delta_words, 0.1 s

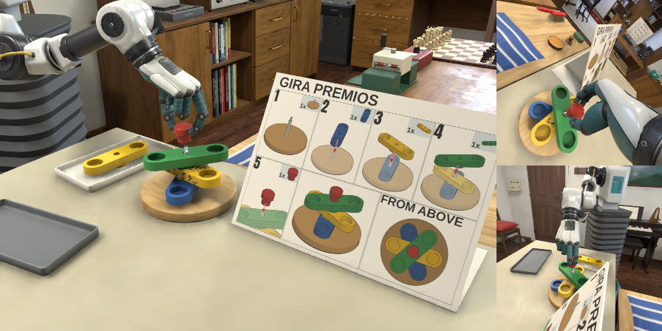R -128 380 944, 0 100 0, 95 0 -33, 29, tips 16 24 124, 24 68 125, 6 69 126, -10 43 56, -22 41 51. Base. Camera 544, 0 44 90, 100 0 0

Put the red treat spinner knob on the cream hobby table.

R left 22 up 4 near 34 cw 5 close 15t501520495i499491498m499488496r500500500l500500500 B500500500
